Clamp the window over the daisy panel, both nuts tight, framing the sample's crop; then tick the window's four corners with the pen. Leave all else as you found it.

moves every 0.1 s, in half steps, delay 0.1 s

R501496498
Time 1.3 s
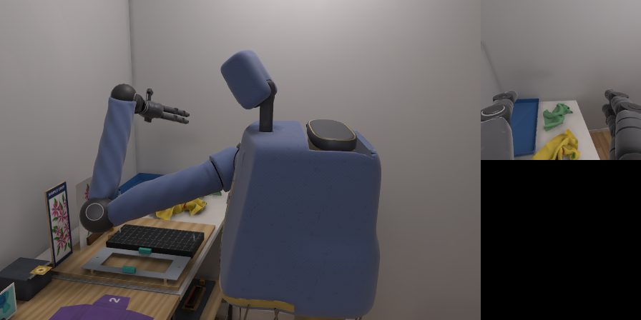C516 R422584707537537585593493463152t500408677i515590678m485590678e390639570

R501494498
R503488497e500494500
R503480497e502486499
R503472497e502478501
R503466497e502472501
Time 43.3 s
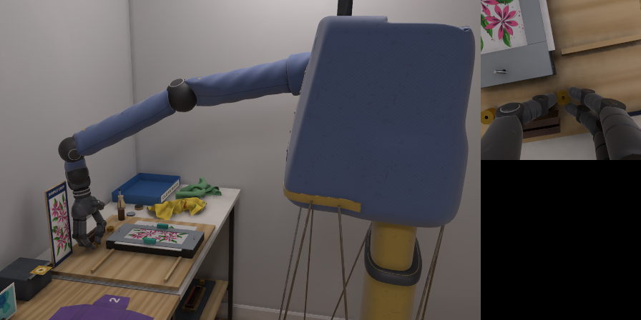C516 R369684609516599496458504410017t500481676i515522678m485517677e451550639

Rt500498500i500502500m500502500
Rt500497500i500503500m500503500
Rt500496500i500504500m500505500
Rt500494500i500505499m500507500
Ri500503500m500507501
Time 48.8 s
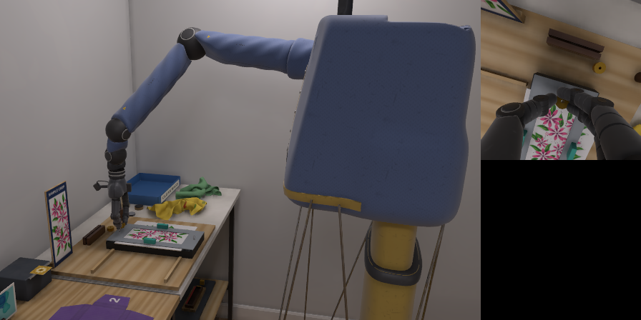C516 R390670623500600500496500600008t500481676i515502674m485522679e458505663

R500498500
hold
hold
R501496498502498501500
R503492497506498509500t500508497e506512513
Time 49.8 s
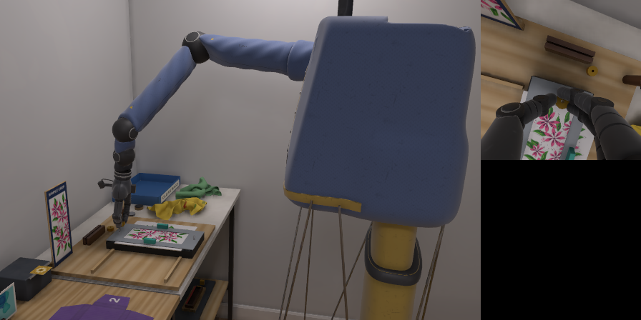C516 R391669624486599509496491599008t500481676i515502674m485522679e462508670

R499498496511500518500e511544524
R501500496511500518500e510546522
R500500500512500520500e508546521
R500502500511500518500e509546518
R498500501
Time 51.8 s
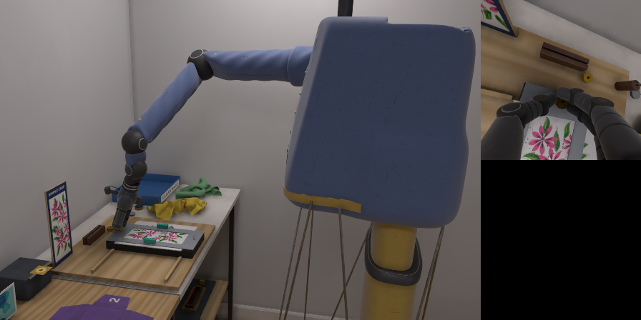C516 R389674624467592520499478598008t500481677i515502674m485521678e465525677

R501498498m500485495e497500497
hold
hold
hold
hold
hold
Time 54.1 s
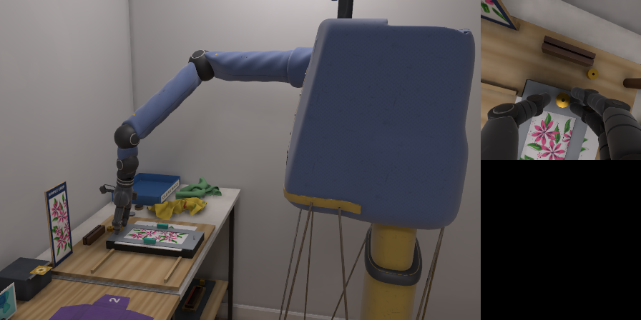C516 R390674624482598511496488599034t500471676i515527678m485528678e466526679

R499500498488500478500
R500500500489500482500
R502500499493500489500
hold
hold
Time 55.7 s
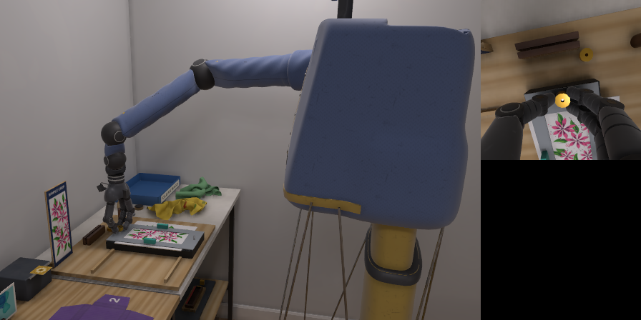C516 R389675625500600500551500586019t500479677i515519678m485521678e467536679

R500498500500602500500t500511496i500490497m500490497
R498498501500600500500
R500498500500600500500t500511496m500491497
R501498502501600502500t500510496
R501498502501598502500
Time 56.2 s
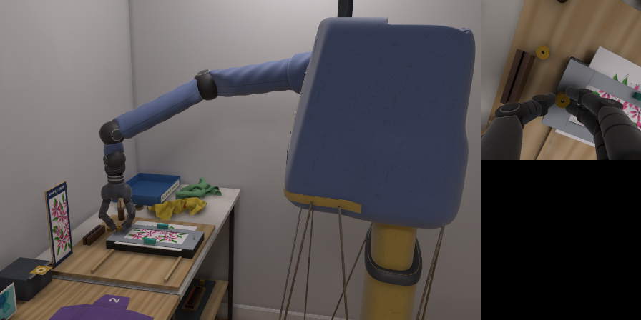C516 R389675625500600500600500507015t500480676i515517677m485519678e471546682

R501496502500600500500m500490497e506530498
R501496502500600500500
R501498502500598500500
R502498501500598500500
R502496501501596502500
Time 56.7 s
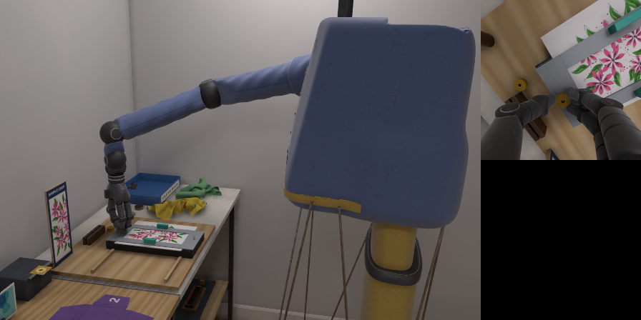C516 R389675626500600500564500423015t500481676i515517678m485520678e474555683

R502498501501596502500
R502496501500596500500e505524496
R502496501500596500500
R502498501500596500500
R502498501500596500500
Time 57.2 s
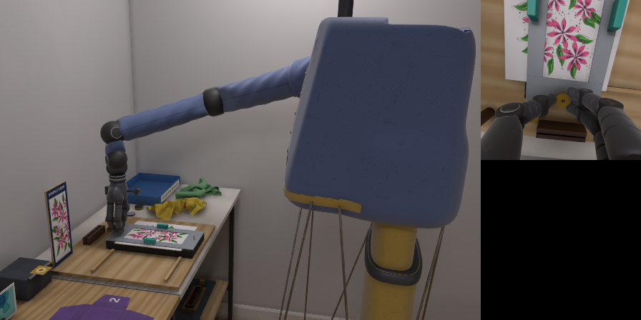C516 R390675626500600500478500403015t500481676i515518678m485520678e477563684

R502498501502596499500
R502498501502596499500
R502498499501596502500e505520496
R502498499501596502500
R502498501500586500500e496504495
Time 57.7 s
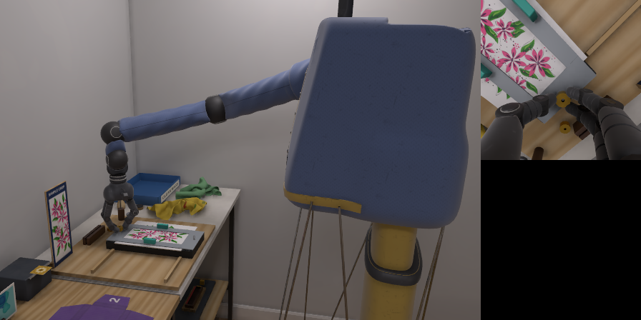C516 R390675625500600500413500450015t500481675i515518678m485519678e480570683

R500498500500568500500e489478499
R501498502502542499500e487472499
R502496501502518499500
hold
hold
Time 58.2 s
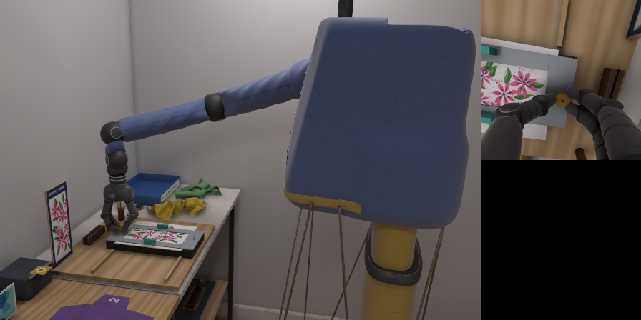C516 R390676625500600500400500510015t500481676i515518678m485518678e478567683

R494494493500484500500t500506498i500494498m500494498e485480492
R485492483500468500500t500502499i500498499m500498499e471460483
R480492472500464500500t500500499i500502500m500502500e464454475
R477494467500464500500t500501499i500505501m500504500e462456469
R474496466500462500500t500502499i500506501m500505501e464452468
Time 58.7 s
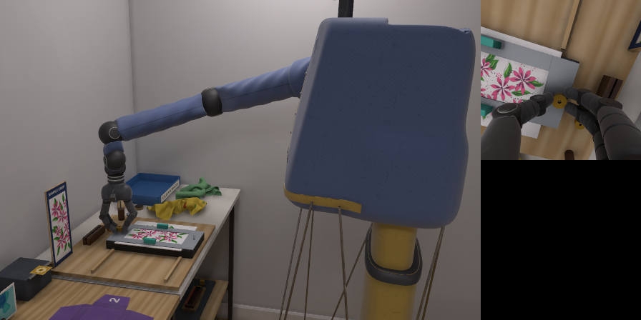C516 R389675624500600500400500497018t500476677i515515677m485517677e474561681

R472496466501462502500t500502498i500507500m500506500e461454463
R467494472501462502500t500493499i500514501m500513501e467468461
R465494478500462500500t500482499i500519500m500518500e472484460
R470496489500464500500t500485500m500515500e478488466
R472496497501464502500t500492500i500509500
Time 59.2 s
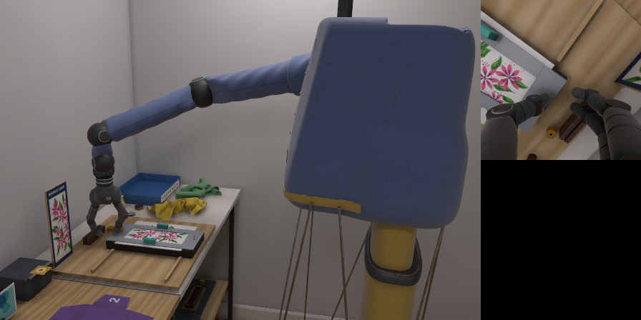C516 R380675615500600500408500460043t500466676i515531678m485531678e465551671

R480496512501464502500t500497501m500504500
R494498522500464500500
R509498526500464500500t500497501i500501500
R521498525500464500500t500496501
R536498519500464500500t500494501
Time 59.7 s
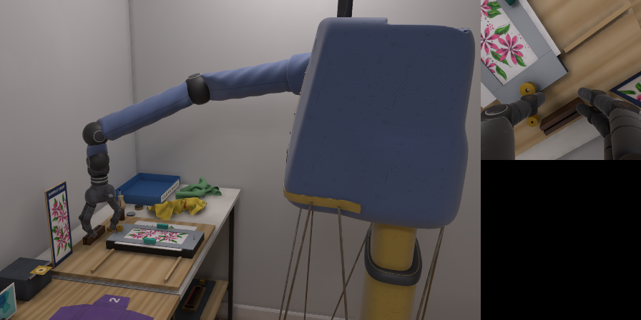C516 R376675618500600500427500432056t500461676i515540678m485540678e463547670

R550498509502466499500e519486532
R556498493502466499500t500494501e516484527
R554498477500466500500t500497500
R542496466500466500500
R533498460500464500500t500501500
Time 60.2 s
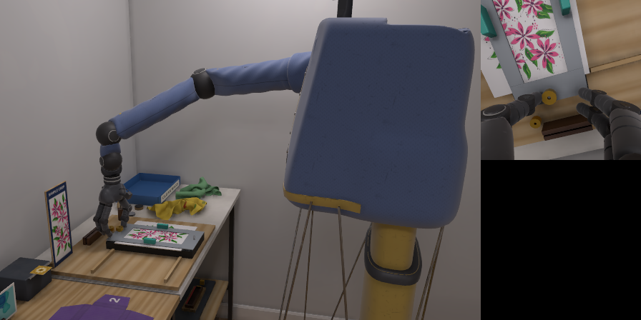C516 R388675620500600500453500412064t500454677i515540678m485540678e468543678

R519498455499464498500t500503500
R505498459499466498500t500504500e485508475
R491498465500466500500t500505499e484508473
R481498476500466500500t500505499
R471496493501464502500t500503499
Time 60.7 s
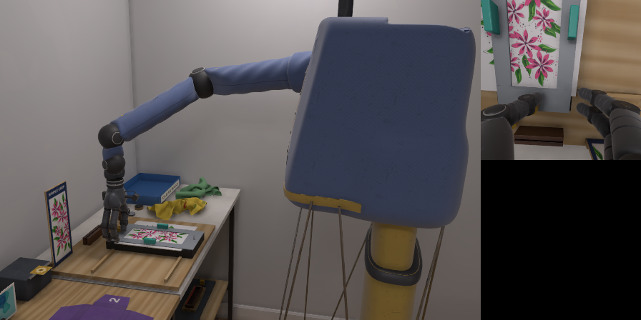C516 R392675610500600500484500401062t500456677i515540678m485540678e465543675

R473496507500464500500t500501500
R485498523500464500500
R496496532501464502500
R511496539502466501500t500497501
R524496541502466499500t500495501
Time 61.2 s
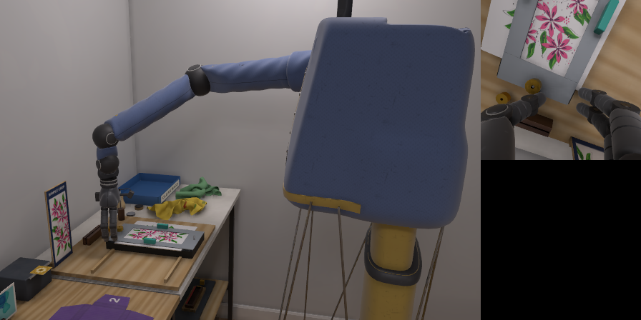C516 R386675613500600500519500402055t500462676i515540678m485540678e463539672

R539498537500466500500t500494501e514482529
R553500529500468500500t500496500
R555498512500468500500
R553498496499466498500
R543498482501466498500t500502500
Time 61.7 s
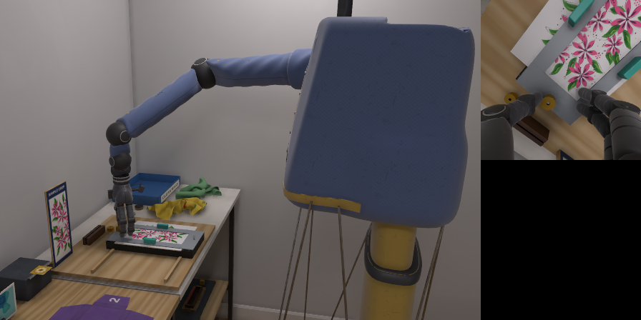C516 R394675621499600500547501412063t500455677i515540678m485540678e469533682

R532498473502466499500t500503500
R516498469500466500500t500503500
R504498468500464500500t500504500
R489496474500464500500
R477498485499464498500e479488470
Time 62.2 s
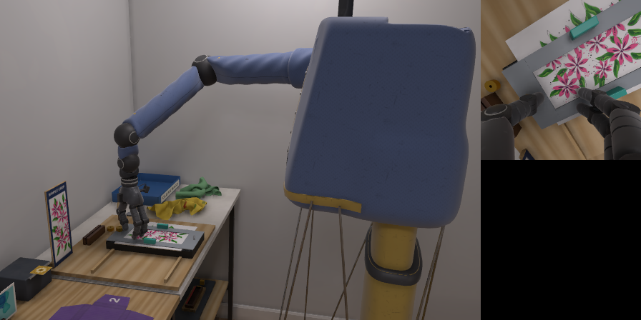C516 R403675616499600501575501434059t500459677i515540678m485540678e468530681

R471498502500466500500t500499500
R471496514500466500500
R475496532500466500500t500497500
R484496542500466500500
R497496551502466501500t500496500
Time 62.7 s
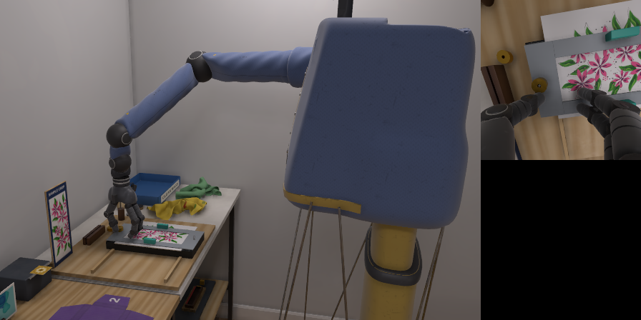C516 R396675617500600500593500463057t500460676i515540678m485540678e464527676

R510498553502466501500
R523498548500466500500
R535498538500468500500t500503500e523496533
R539498522500468500500t500504500e524508535
R541498507502466499500t500505500e518510526
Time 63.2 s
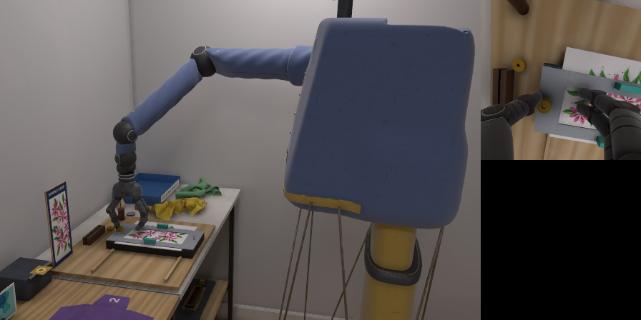C516 R398675630500600500600500496064t500454677i515540678m485540678e469522682

R533496491502464499500t500504500e505498509
R525498479500466500500t500503499e496490495
R519492470500480500500e494492491
R514484474
R506466486t500499500
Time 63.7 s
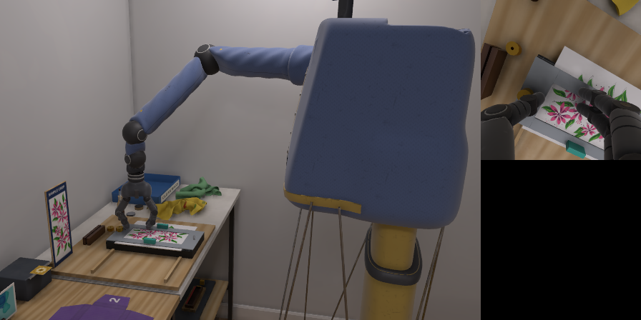C516 R406674628499600501597501524058t500460676i515540678m485540678e471520685

R496450501500504500500
R475448513500516500500
R456460522499530498500t500499501
R444480530499550498500
R436492532500568500500
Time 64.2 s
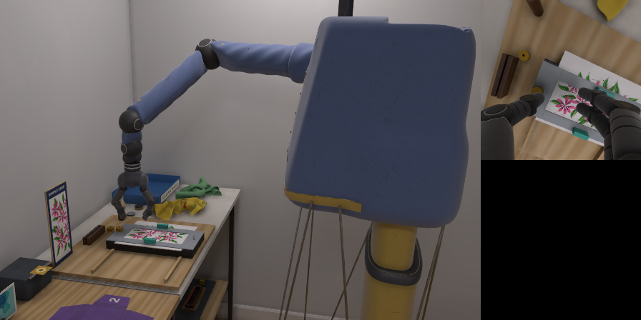C516 R403665629499600501599501516059t500459676i515541678m485540678e472515686

R437498534500578500500e489536489
R439496533500582500500e486538485
R439496533501580502500e485542483
R442500532501574502500e484542479
R450514528501560502500
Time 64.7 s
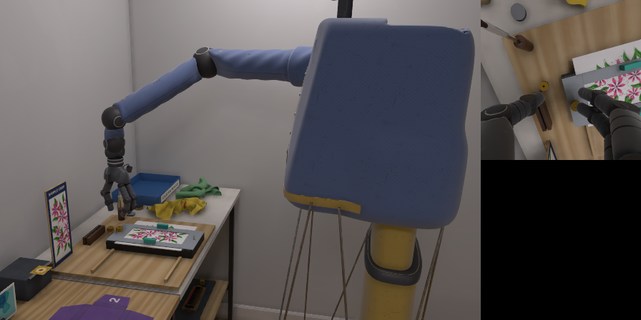C516 R385663639501600500586499450060t500458677i515540678m485540678e469524683

R460530519502544501500
R476540511502524501500
R491540505501510502500
R500522500501504502500
R501504498
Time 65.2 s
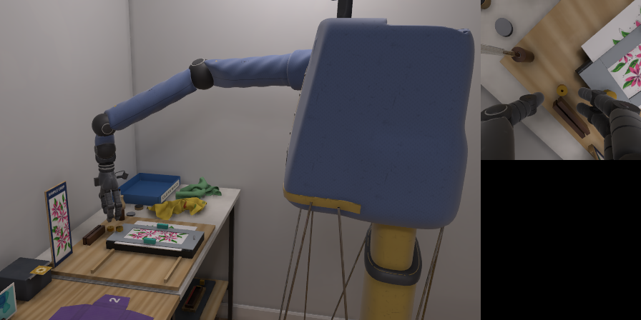C516 R374672645501600500557500418060t500458677i515540678m485540678e466535678

hold
hold
hold
Rt500505500i500496500m500496500
Rt500512500i500488500m500488500
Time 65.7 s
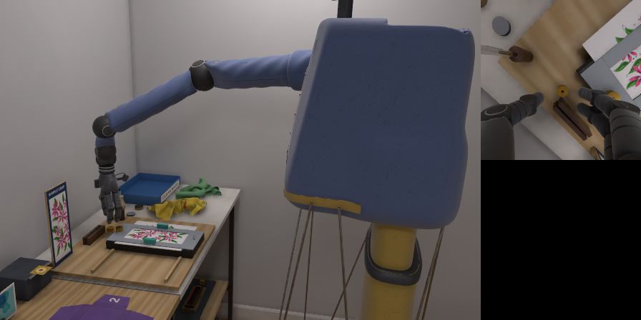C516 R374673645500600500556500417060t500458677i515540678m485540678e466535678

Rt500504499i500498500m500497500
Rt500503500i500498500m500498500
R501496498t500501500i500499500m500499500
Rt500507499i500495499m500495499
Rt500503500i500497500m500497500
Ri500499500m500499500
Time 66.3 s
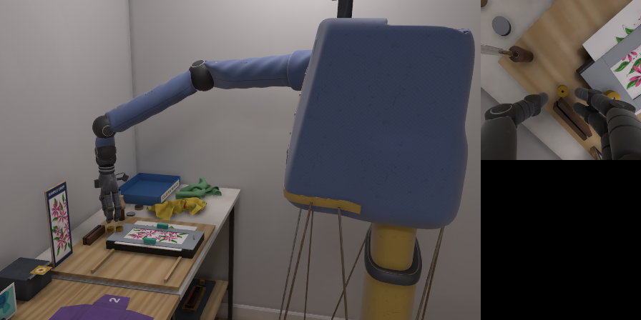C516 R374673645500600500557500418043t500467677i515533678m485533678e466535678

Rt500504499i500497500m500497500
Rt500501500i500497500
Rt500503500i500498500
Rt500507498i500495499m500495499
Rt500499500i500499500m500500501
Rm500501501
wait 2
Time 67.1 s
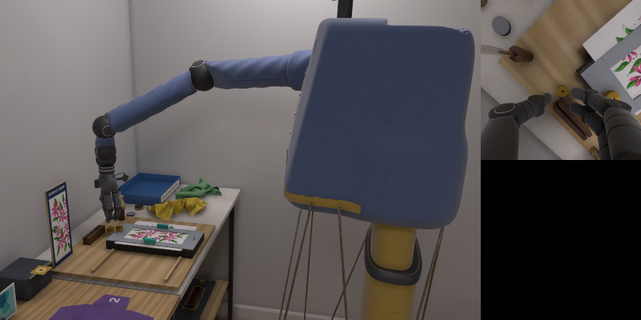C516 R374673645500600500557500418033t500472676i515528677m485528678e466535678

R501522498m500499499
R501546498t500500501i500500501m500499500
R501554498
R499542498t500501500i500499500
R503522497
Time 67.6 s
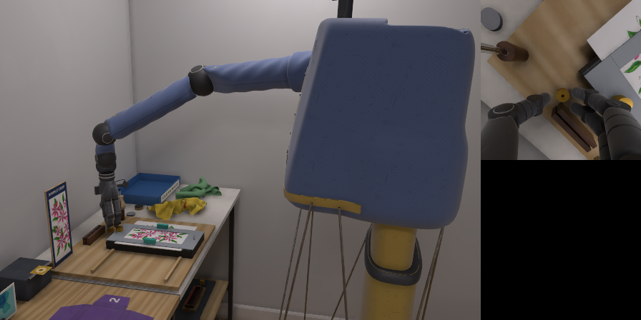C516 R374681645500600500557500418035t500470677i515528678m485528678e465541675

R501502498
hold
hold
Rt500504500i500496500m500495500
Rt500505500i500495500m500494500
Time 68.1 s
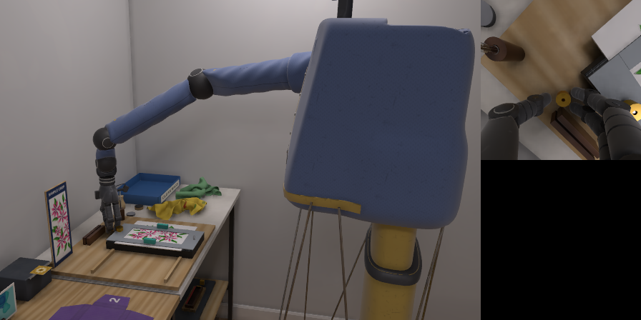C516 R374684645500600500557500418034t500471676i515527678m485528678e465543674

Rm500494499
Rt500505500i500495500m500494499
Rt500505500i500495500m500494500
Rt500505500i500495500
Rt500501500i500499500m500500499
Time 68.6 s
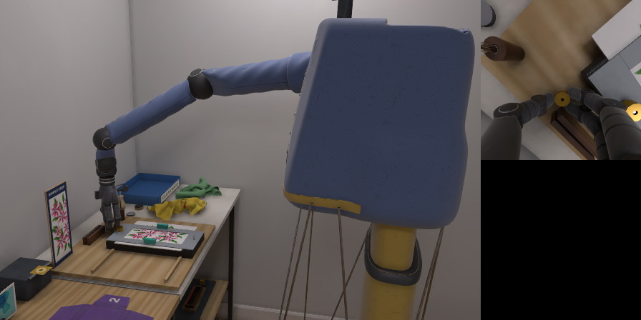C516 R374684645500600500557500418021t500477676i515522678m485520678e465543674

Rt500505498i500497498m500497498
Rt500509496i500494497m500494497
Rt500512495i500491497m500492497
R503492497t500510496
R503472497i500491497m500493498
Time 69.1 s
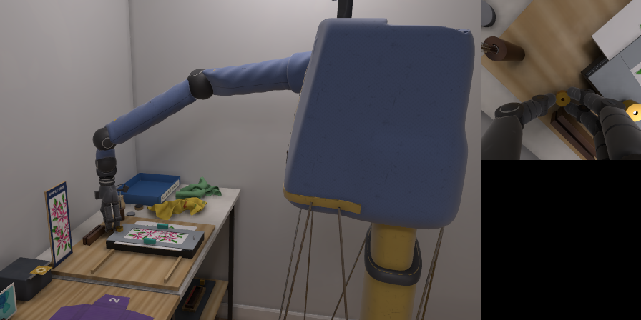C516 R374685645500600500557500418016t500480676i515520678m485518677e465543674

R503448497e499468504
R511428495
R524422489500496500500
R548442479499482498500
R573466470499464498500
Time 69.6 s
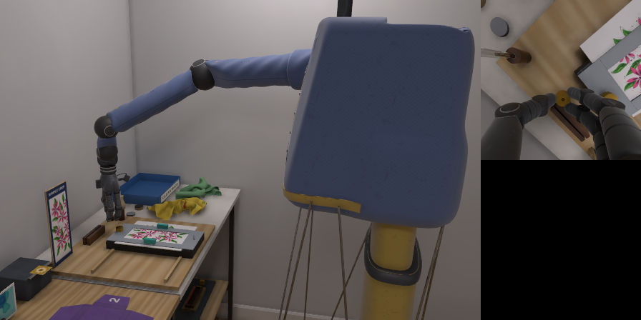C516 R377671644499600500557501418016t500480676i515520678m485518677e468533680

R587486462500442500500
R593494460500420500500e521464530
R588498464501410498500e511464516
R578498466501408498500e507464511
R572498468499410498500e506464507
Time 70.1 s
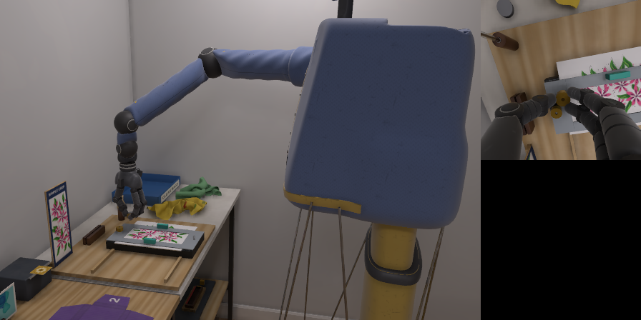C516 R399667635499600501594501465016t500480676i515520678m485518677e474523690

R569498471499410498500
R565496474499408498500
R564498474501408498500e512506515
R563498472502410499500e525536532
R564498474500410500500e518518522
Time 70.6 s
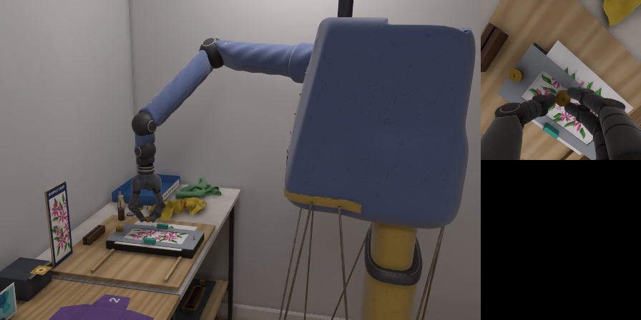C516 R417667628500600501587500550016t500480676i515520678m485518677e477515692

R565496474499410498500e518518520
R566496470502410499500e512514513
R572500468502408499500
R578498466502408499500e512514513
R589498463499414498500e518524520
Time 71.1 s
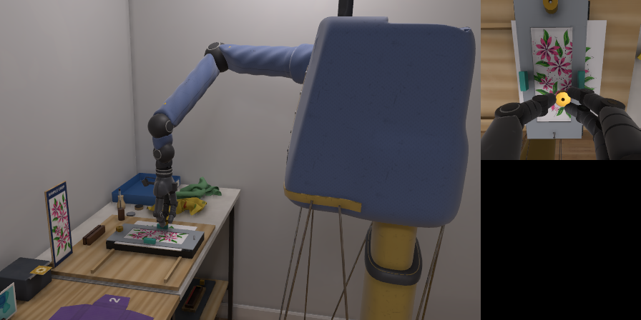C516 R436667621499600501517499599016t500480676i515520678m485518677e481518696

R597498461499422498500
R591498463500444500500
R576500467500468500500
R550512478499486498500
R526520489
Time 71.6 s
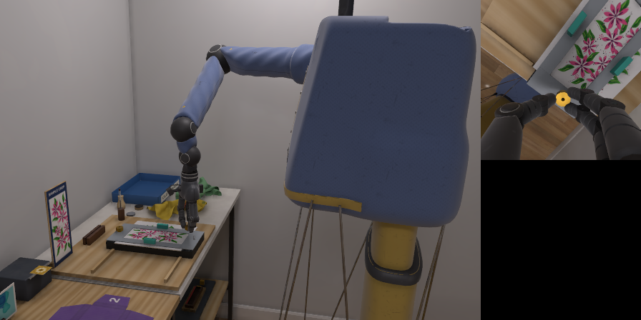C516 R459667611499600500457499590016t500480676i515520678m485518677e482521698

R509514495
R503504497
hold
hold
hold
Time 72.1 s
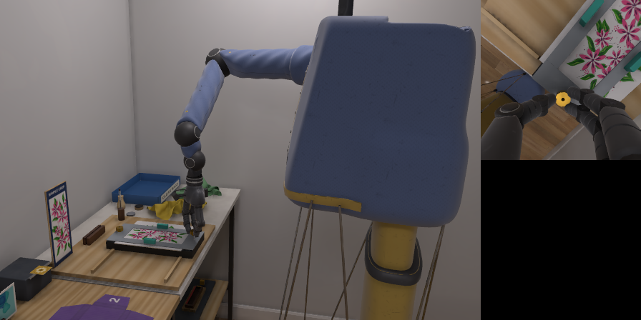C516 R463671610500600500456500590016t500480676i515520678m485518677e482524698

R502498499
R505502503
R505504503
R502506499
R501506498
R501506496
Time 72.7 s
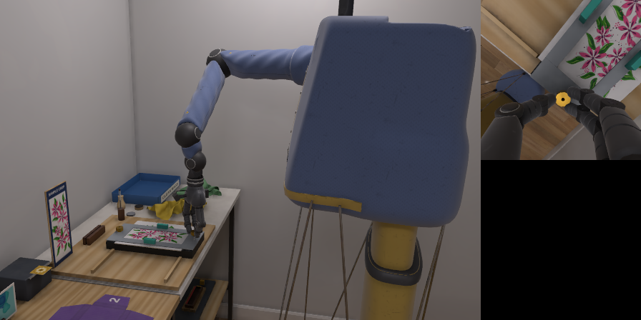C516 R463672611500600500456500590016t500480676i515520678m485518677e482525698

R501508498
R501508498
R503506497
R503506497i500490497e499502496
Re500500500
